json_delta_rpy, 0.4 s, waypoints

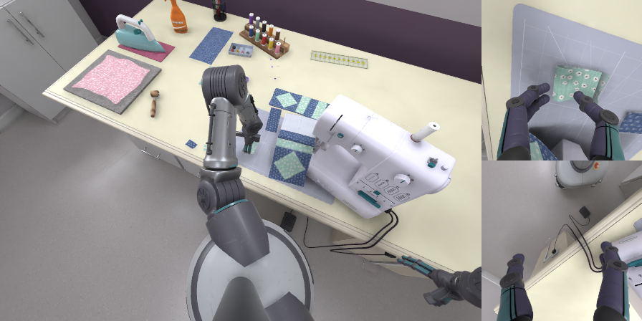R 364 -184 973, 0 0 -100, 0 100 0, 83, tips 0 -50 96, 8 49 97, -8 49 97. L 210 392 818, 0 0 -100, 65 76 0, 27, tips 0 19 96, 8 -19 97, -8 -19 97. Camera 7 55 1519, 19 38 -90, 90 -44 0

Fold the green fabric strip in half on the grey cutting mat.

{"right": {"position": {"x": 0.1, "y": -0.1, "z": 0.0}}, "left": {"position": {"x": 4.3, "y": 5.3, "z": -0.1}, "index": {"index_x": 0.0, "index_y": 0.0, "index_z": 0.1}, "middle": {"middle_x": 0.0, "middle_y": -1.0, "middle_z": -0.1}}}
